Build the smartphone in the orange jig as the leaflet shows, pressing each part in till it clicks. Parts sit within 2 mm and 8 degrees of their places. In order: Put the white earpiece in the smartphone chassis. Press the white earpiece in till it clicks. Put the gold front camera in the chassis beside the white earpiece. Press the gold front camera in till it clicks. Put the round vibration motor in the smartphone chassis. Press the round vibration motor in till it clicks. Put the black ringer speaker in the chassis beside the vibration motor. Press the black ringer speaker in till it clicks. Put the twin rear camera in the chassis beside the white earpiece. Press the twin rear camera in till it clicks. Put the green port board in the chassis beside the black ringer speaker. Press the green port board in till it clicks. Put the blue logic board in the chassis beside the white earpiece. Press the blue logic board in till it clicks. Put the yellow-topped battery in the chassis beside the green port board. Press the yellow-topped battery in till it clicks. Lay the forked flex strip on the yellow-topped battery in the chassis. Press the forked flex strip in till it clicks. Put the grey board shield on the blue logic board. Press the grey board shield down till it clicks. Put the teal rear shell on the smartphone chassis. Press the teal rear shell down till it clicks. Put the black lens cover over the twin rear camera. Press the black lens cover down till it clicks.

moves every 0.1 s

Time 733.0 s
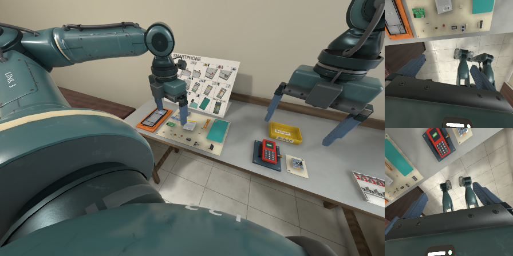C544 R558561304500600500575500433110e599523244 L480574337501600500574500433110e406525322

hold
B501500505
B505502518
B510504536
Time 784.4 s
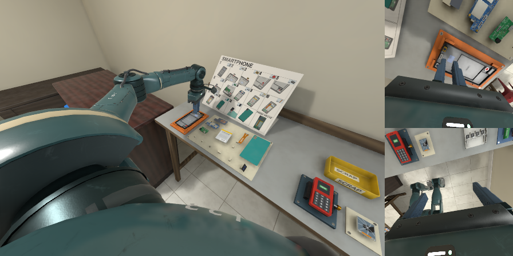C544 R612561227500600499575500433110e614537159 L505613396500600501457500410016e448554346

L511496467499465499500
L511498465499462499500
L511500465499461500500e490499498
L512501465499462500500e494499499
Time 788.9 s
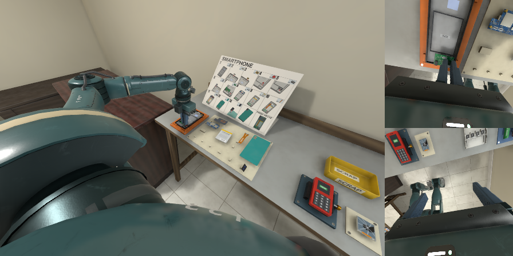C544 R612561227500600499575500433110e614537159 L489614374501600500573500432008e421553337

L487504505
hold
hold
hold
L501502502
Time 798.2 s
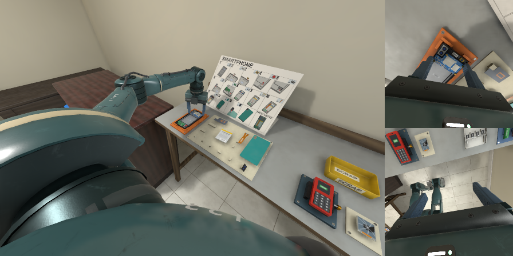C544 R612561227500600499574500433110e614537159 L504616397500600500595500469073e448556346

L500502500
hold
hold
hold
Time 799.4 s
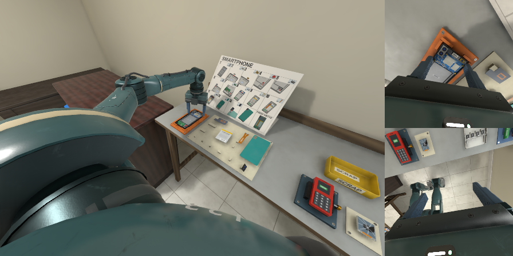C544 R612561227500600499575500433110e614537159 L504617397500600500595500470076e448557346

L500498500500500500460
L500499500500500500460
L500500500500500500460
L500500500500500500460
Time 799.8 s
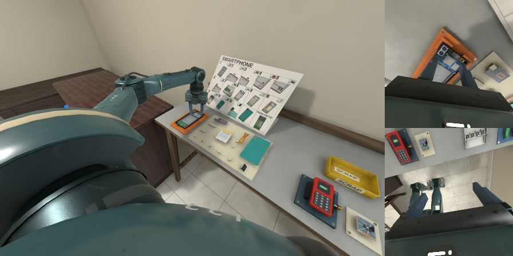C544 R612561227500600499574500433110e614537159 L504616397500600500595500469047e448557346

L500500500500500500460
L500500500500500500462
hold
hold
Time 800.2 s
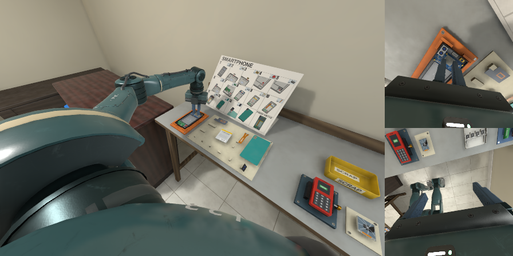C544 R612561227500600499574500433110e614537159 L504616397500600500595500469011e448557346

hold
hold
hold
hold
L500501502
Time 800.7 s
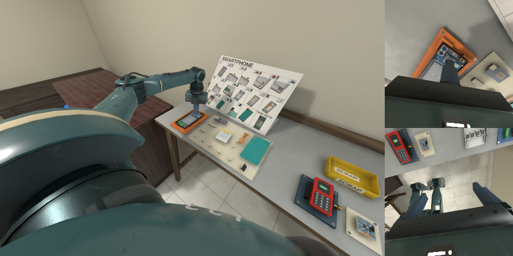C544 R612561227500600499574500433110e614537159 L504616397500600500595500469000e448557346

L500502503
L500503502
L500503501
L500503500
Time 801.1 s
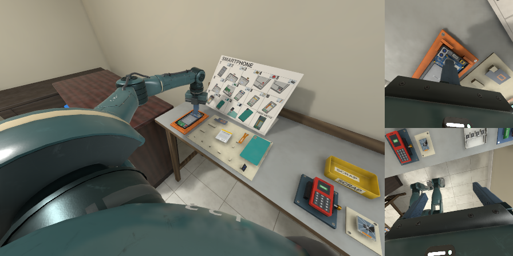C544 R612561227500600499574500433110e614537159 L504617398500600500595500469000e449557346

L501503500
L501503500
L500502500
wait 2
L500505500
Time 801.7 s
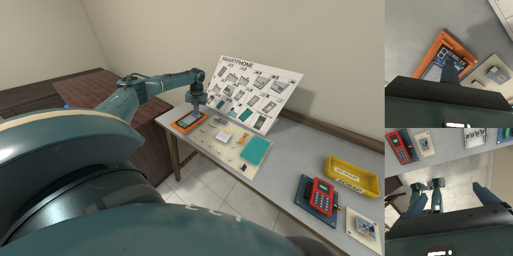C544 R612561227500600499575500433110e614537159 L504618398500600500595500469000e449557346

L500509500e501500500
L500511500
L500513500
L500513500
hold
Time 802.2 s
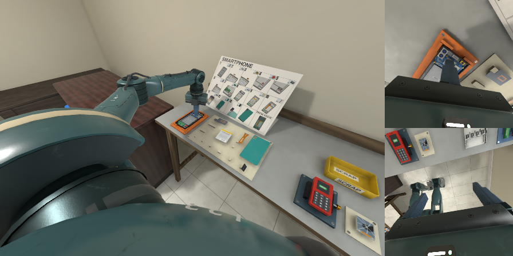C544 R612561227500600500574500433110e614537160 L504618399500600501595500470000e449557347

hold
L500503500
L501494499499499500500
L504490495500496500500
L508488489500491499540
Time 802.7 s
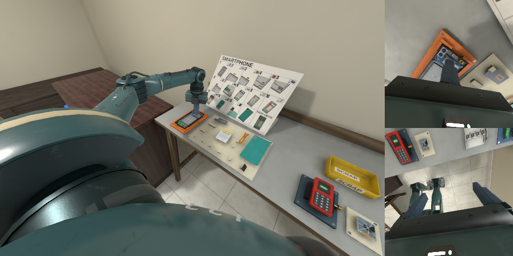C544 R612561227500600499575500433110e614537159 L505616397500600500596500472000e449556346

L516491479500483500540
L524493470500474500540
L530495461500467500540e503498501
L533496456499463500540e507499501
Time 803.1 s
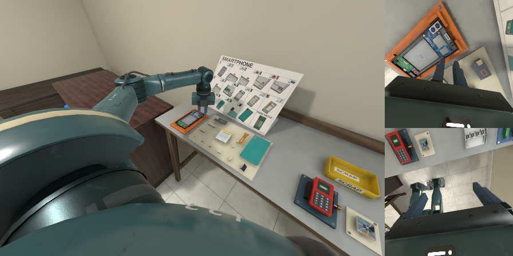C544 R612561227500600499574500433110e614537159 L512613388500600501600500498020e448556346

L535498454499461500540e511501501
L535501455499460500540e516505501
L534504455499460500540e520506501
L534506457498462500532e522506500
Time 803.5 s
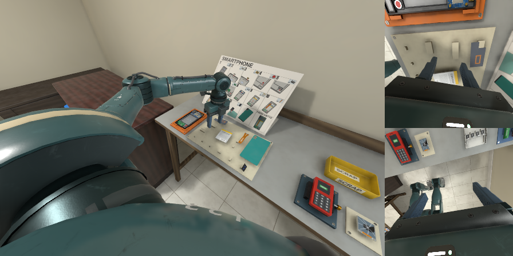C544 R612561227500600499574500433110e614537159 L528613368500600501582500557061e455557346

L528506464499469500500
L520506474499477500500
L510504487499487500500
hold
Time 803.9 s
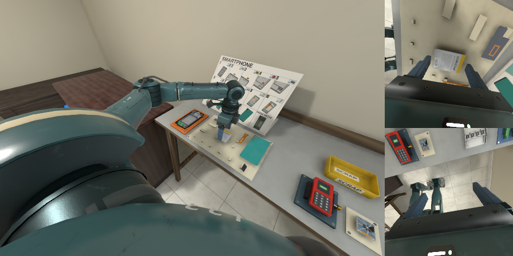C544 R612561227500600499574500433110e614537159 L536615357500600500559500580084e461559346

hold
L500500500
hold
L500504499501501500500
L499509499
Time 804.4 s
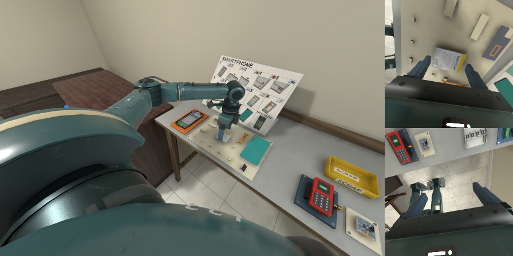C544 R612561227500600499575500433110e614537159 L537616356500600500558500581084e461559346

L499509499501501500500
L500506500
hold
hold
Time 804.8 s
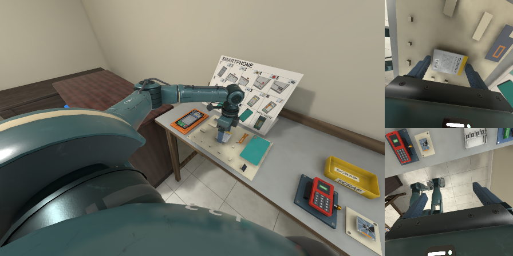C544 R612561227500600499574500433110e614537159 L537619356500600501559500581084e461560346

hold
L499500500500500500489
hold
hold
